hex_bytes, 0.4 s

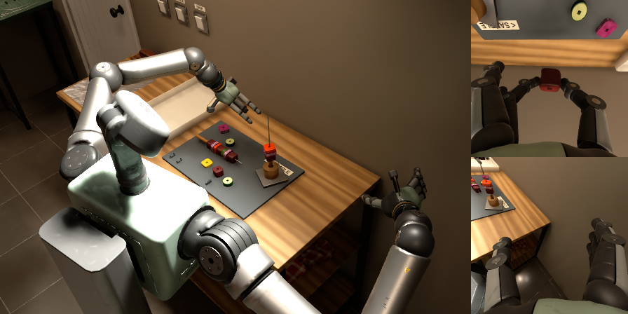R 330 931 881, 8 42 91, 94 -33 6, 126, tips 0 -75 145, 23 74 147, 0 74 147, -23 74 147. L -77 1037 1446, 43 86 28, -59 3 81, 29, tips 0 25 145, 23 -78 145, 0 -22 146, -23 -82 144. Base. Camera 1249, -6 66 75, 100 9 0

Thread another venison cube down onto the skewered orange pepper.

8008008008008008000008008008008008008008008008008008008006E04D652D8C67FD97AE3F800800800800800800800800800800800800800800800
